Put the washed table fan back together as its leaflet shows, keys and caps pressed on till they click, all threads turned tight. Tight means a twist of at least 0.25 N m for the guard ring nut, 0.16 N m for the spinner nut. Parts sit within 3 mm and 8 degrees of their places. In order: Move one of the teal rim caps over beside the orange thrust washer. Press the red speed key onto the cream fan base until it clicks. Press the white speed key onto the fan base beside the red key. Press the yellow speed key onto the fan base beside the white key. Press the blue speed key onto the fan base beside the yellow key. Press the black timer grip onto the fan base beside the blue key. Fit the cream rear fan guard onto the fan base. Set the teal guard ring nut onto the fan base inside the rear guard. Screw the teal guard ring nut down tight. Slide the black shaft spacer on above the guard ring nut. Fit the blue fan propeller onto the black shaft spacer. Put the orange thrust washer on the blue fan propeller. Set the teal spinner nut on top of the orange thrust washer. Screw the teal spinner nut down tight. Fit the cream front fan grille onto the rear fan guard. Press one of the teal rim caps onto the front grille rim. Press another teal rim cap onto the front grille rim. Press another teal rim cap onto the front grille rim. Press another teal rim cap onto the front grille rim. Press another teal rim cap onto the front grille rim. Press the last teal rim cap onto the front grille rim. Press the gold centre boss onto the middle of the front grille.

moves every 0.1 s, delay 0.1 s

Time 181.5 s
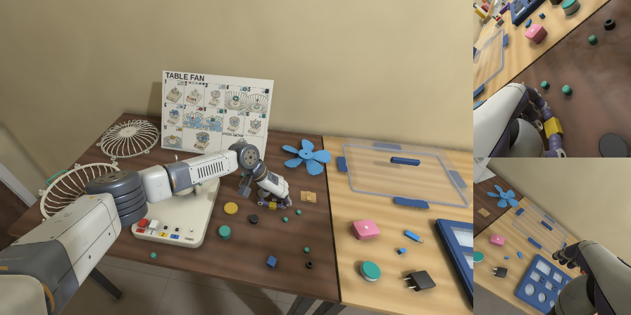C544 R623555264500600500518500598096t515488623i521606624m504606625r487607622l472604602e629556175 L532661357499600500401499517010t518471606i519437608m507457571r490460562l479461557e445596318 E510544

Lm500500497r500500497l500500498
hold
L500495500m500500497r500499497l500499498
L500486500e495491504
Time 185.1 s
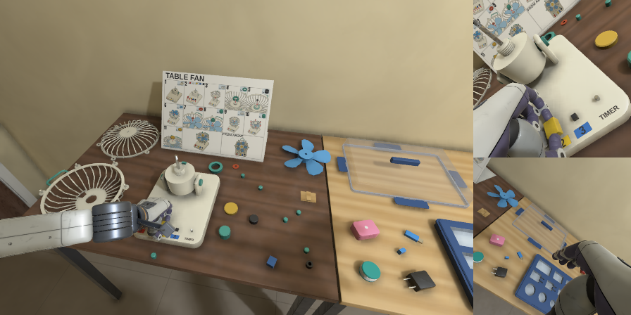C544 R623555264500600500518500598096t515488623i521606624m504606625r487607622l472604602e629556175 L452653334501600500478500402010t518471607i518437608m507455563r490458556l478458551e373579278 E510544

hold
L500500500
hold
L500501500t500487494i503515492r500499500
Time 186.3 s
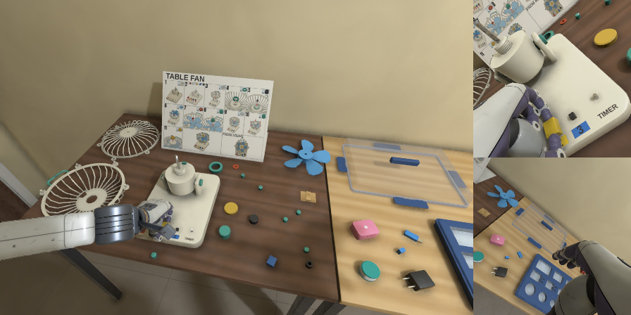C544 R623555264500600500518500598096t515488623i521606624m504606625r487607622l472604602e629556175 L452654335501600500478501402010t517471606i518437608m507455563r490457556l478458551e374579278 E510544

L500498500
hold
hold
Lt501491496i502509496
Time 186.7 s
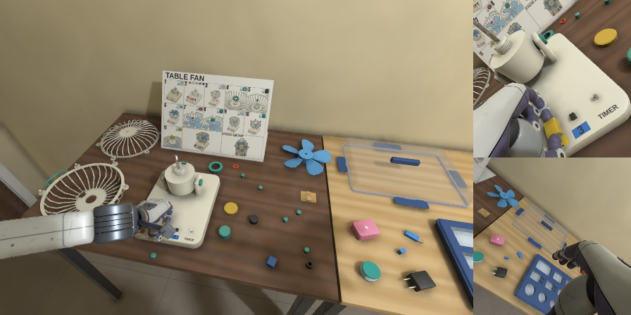C544 R623555264500600500518500598096t515488623i521606624m504606625r487607622l472604602e629556175 L452653334501600500478500402010t518471607i518437609m507455563r490457556l478458551e374579278 E510544

Lt500500499i500501500
Lt500502500i500498500
Lt499505500i499496500
Lt499508500i499490499m500501503r500501502l500501501
Lm500501506r500503503l501502505
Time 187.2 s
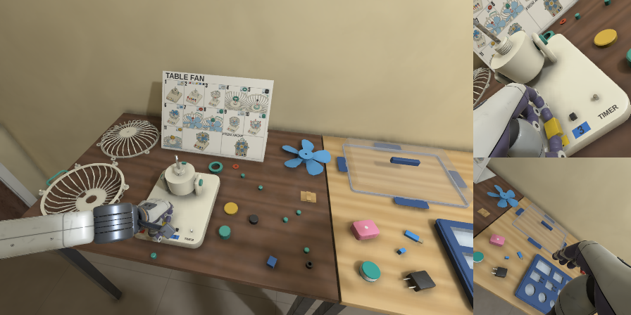C544 R623555264500600500518500598096t515488623i521606624m504606625r487607622l472604602e629556175 L452653334501600500478500402015t517475607i518434609m507455563r490457556l478458551e373579278 E510544

Lt499502499i499495499r500502506l500501503
Li500500499m500500506r500501504l501502505
Lm500500506l500501504
Lr500500502
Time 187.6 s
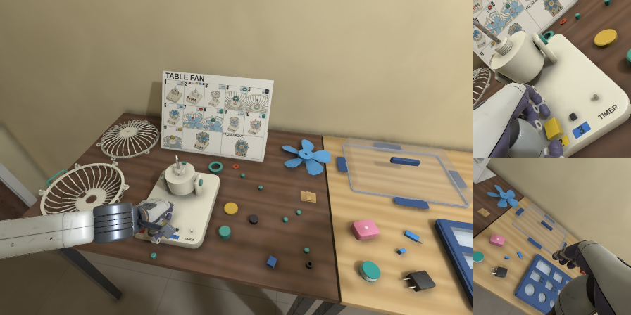C544 R623555264500600500518500598096t515488623i521606624m504606625r487607622l472604602e629556175 L452653334501600500478500402022t516479606i517428608m507456571r490459562l479461557e373579278 E510544

Lr500500502l500500502
Lm500500501r500500502
Lr500500502l501500501
L500498500r500500502
L502489499r500500502
L508479498500501500500
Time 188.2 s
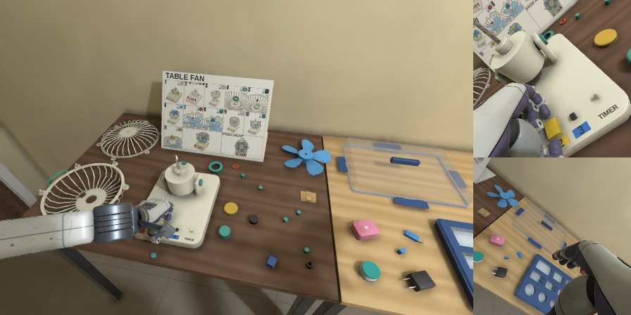C544 R623555264500600500518500598096t515488623i521606624m504606625r487607622l472604602e629556175 L452653334501600500478500402021t516478606i517428607m507456574r490460565l479461559e373579278 E510544

L525481493500503500500
L543489488500505500500
L557497484500507500500
L560499484500507500500e535534533
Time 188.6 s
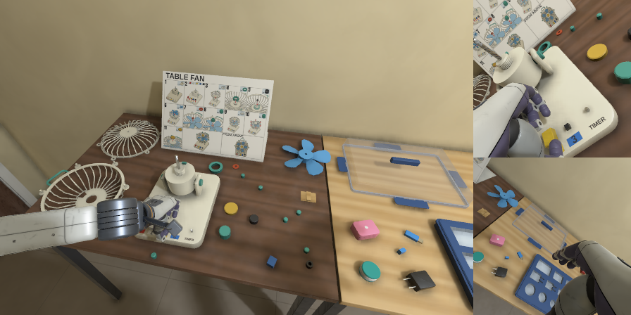C544 R623555264500600500518500598096t515488623i521606624m504606625r487607622l472604602e629556175 L463647331501600500474500404021t516478606i517428607m507456574r490460566l479461559e379585284 E510544

L561500483500508500500
L562500483500508500500
L562500482500507500500
L562500483500507500500
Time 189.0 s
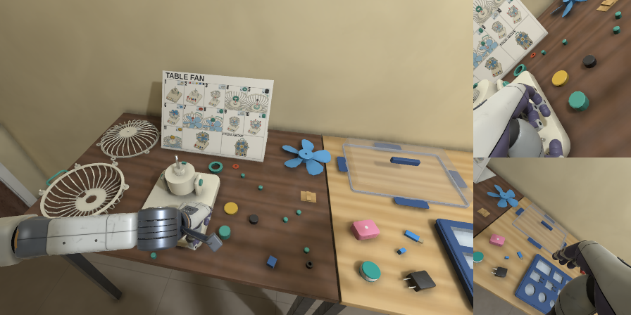C544 R623555264500600500518500598096t515488623i521606624m504606625r487607622l472604602e629556175 L483647325501600500465500406021t516478606i517428607m507456574r490460566l479461559e390594293 E510544

L561500483500508500500e556527524
L561501483500508500500e557522522
L561502482500509500500e559519519
L558503483500508500500e556516514
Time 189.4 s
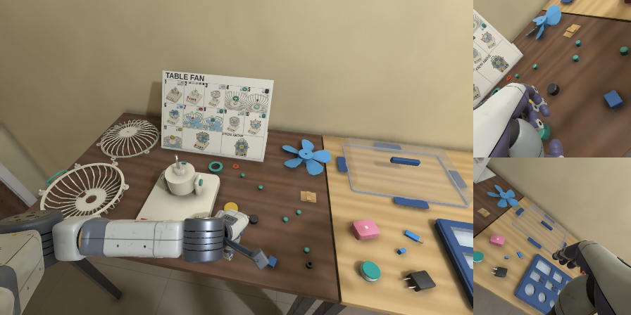C544 R623555264500600500518500598096t515488623i521606624m504606625r487607622l472604602e629556175 L509647318500600500455500411021t516478606i517428607m507456574r490460566l479461559e417607303 E510544

L548508486500507500500
L533513491
L517511495500502500500
L506506498
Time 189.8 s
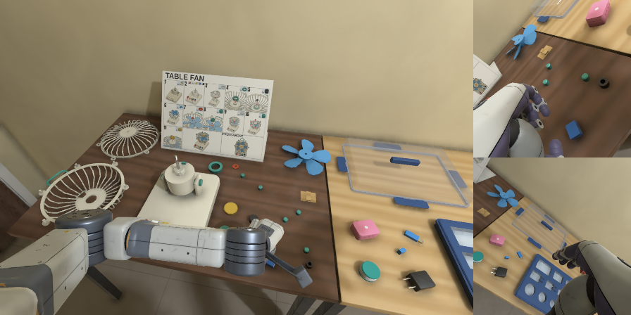C544 R623555264500600500518500598096t515488623i521606624m504606625r487607622l472604602e629556175 L525650313500600500449500414021t516478606i517428607m507456574r490460566l479461559e430612305 E510544

hold
hold
hold
L500511499
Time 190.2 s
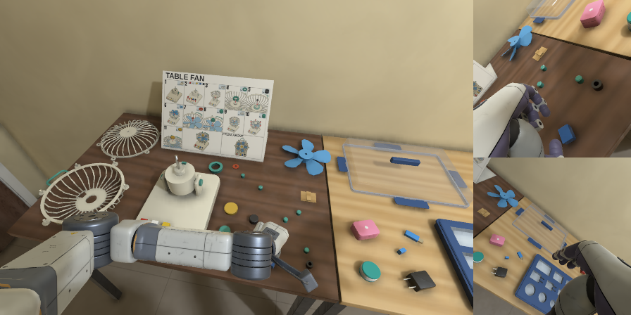C544 R623555264500600500518500598096t515488623i521606624m504606625r487607622l472604602e629556175 L526651313500600499448500415021t516478606i517428607m507456574r490460566l479461559e430612305 E510544

L500522499
L499528499501501500500
L500524500
L500515499
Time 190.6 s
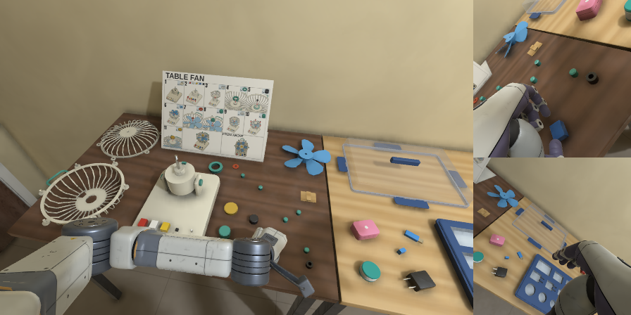C544 R623555264500600500518500598096t515488623i521606624m504606625r487607622l472604602e629556175 L526659312500600500447500415021t516478606i517428607m507456574r490460566l479461559e429615302 E510544

L500507500
hold
Lt501495500i500505500
hold
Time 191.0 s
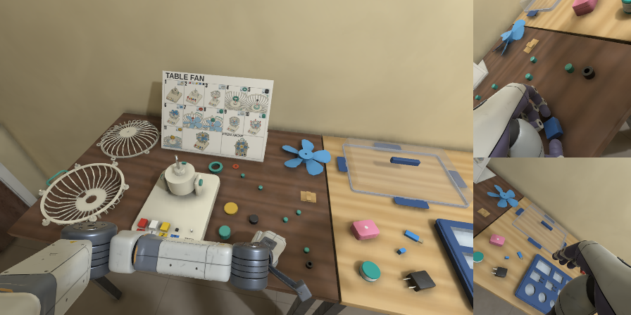C544 R623555264500600500518500598096t515488623i521606624m504606625r487607622l472604602e629556175 L526661312500600500447500415021t516478606i517428607m507456574r490460566l479461559e429615301 E510544

Li500505500
Li501505500
Li500505500
Lt500498500i500505500
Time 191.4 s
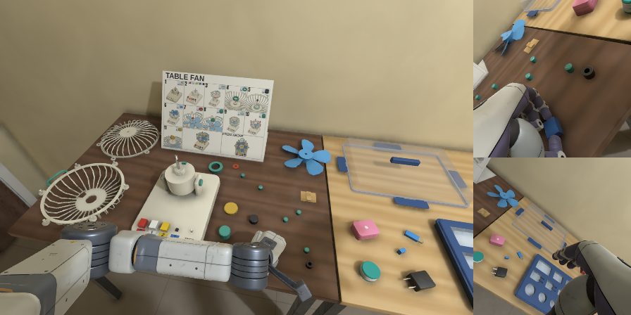C544 R623555264500600500518500598096t515488623i521606624m504606625r487607622l472604602e629556175 L526661312500600500447500415012t517473606i518435608m507456574r490460566l479461559e429615301 E510544

Li500500501
Lt500498499i500502499r500500499
Lt501495498i501506497m500500497r500500497l500500498
Lt501492497i502509495
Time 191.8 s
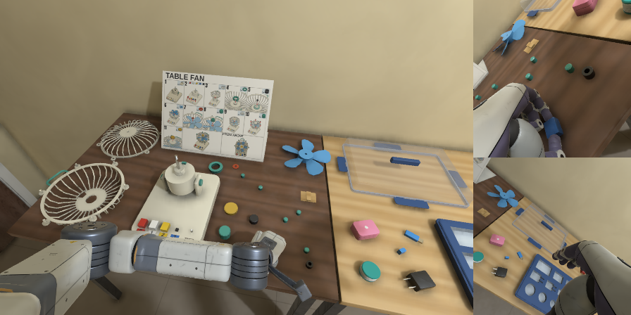C544 R623555264500600500518500598096t515488623i521606624m504606625r487607622l472604602e629556175 L526661312500600500447500415011t517472606i518436608m507456573r490460565l479461559e429615301 E510544

Lt501493497m500500497r500500497l501500497
Lt501491497i502510496m500500497r500500497
Lm500500497l501499498
Lm500500497r500500497l500500498
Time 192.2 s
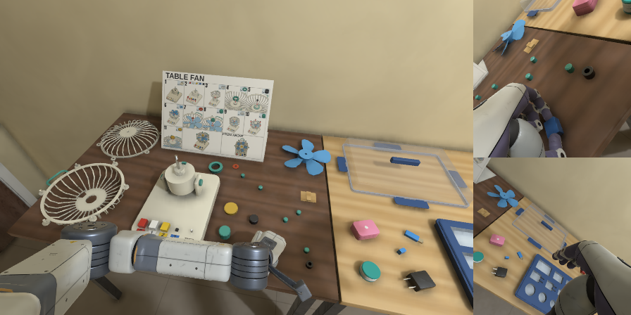C544 R623555264500600500518500598096t515488623i521606624m504606625r487607622l472604602e629556175 L526661312500600500447501415010t518471606i518436608m507456569r491460562l479461556e429615301 E510544

Li501511495m500500497l500500498
Lm500500497r500500497l500500498
L500495500500499500500e501497504
L500487500m500500497r499499498l500499498
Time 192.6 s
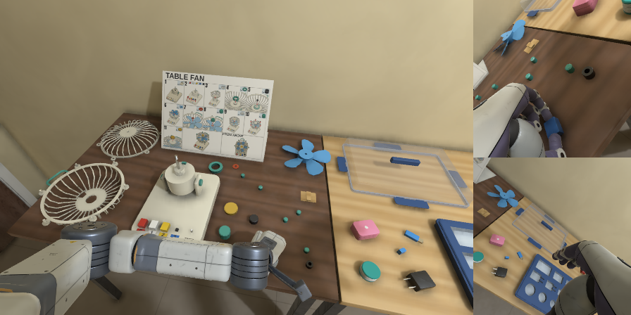C544 R623555264500600500518500598096t515488623i521606624m504606625r487607622l472604602e629556175 L526661312500600500447500415010t518471607i518437608m507456566r491460559l479460553e429615301 E510544

L495478502500498500500
L485473505500498500500
L470475509500496500500t500491496m500499499r500499499l500499499
L457481513500493500500e461484498
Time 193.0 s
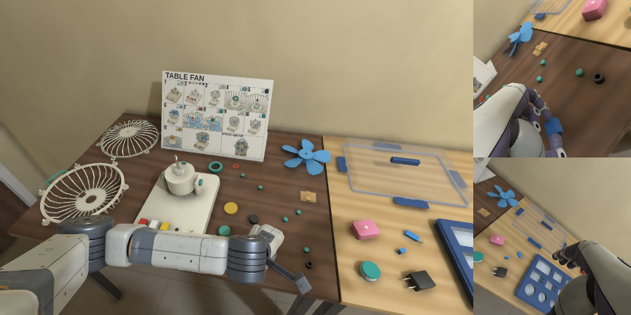C544 R623555264500600500518500598096t515488623i521606624m504606625r487607622l472604602e629556175 L521652314500600501450501413010t518471607i518437608m507456563r490459557l478459552e425611304 E510544

L449487515499491500500e454482494
L446491516499491500500r500498499e451479490
L445492517500491500500e449478486
L445493517500492500500e450476483
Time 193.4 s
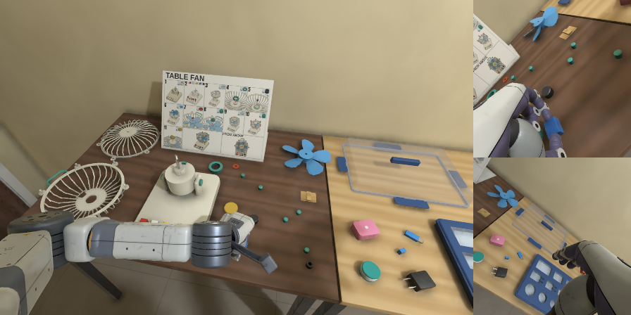C544 R623555264500600500518500598096t515488623i521606624m504606625r487607622l472604602e629556175 L504648319501600500459500409010t518471607i518437608m507455563r490457556l478458551e412606302 E510544

L445493516500492500500e451473480
L445494516500493500500e454471478
L445495516500492501500e457470476
L444496517499491501500e460469475
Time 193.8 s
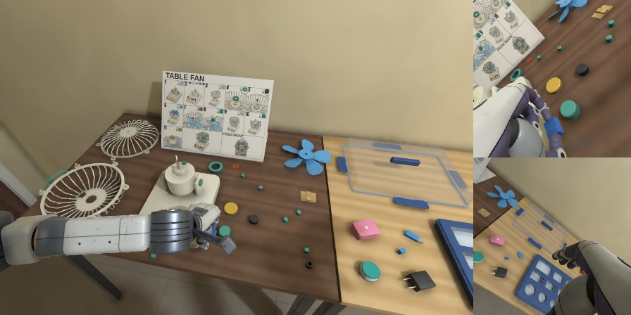C544 R623555264500600500518500598096t515488623i521606624m504606625r487607622l472604602e629556175 L481645326501600500470500405010t518471607i518437608m507455563r490457556l478458551e389593292 E510544

L446497516499491500500e465468474
L450500515500493500500e468469474
L461507511500495500500
L479515506
